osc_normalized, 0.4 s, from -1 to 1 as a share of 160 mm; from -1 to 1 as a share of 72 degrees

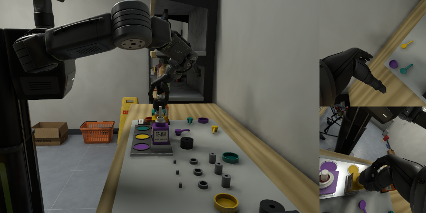R 460 -108 1027, 0 0 -100, -73 68 0, 42, tips 13 12 105, 20 66 105, 5 67 105, -8 36 47, -18 35 43. L 662 130 1092, 1 0 -100, -92 40 0, 81, tips 13 10 103, 18 -89 104, 3 -90 105, -11 -90 102, -24 -88 86. Base. Camera 275 -942 1217, 21 95 -24, 98 -22 0

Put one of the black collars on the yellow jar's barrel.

[0.001, 0.007, -0.091, 0.000, 0.000, 0.000, 0.34, -0.012, 0.014, -0.001, 0.004, -0.007, 0.004, 0.000, -0.009, 0.001, 0.002, 0.007, -0.007, -0.002, 0.006, -0.007, 0.000, 0.000, 0.000, 0.000, 0.000, 0.000, -1.00, 0.000, 0.000, 0.000, 0.000, 0.000, 0.000, 0.000, 0.000, 0.000, 0.000, 0.000, 0.000, 0.000, 0.000, 0.000, 0.000, 0.000, 0.000]
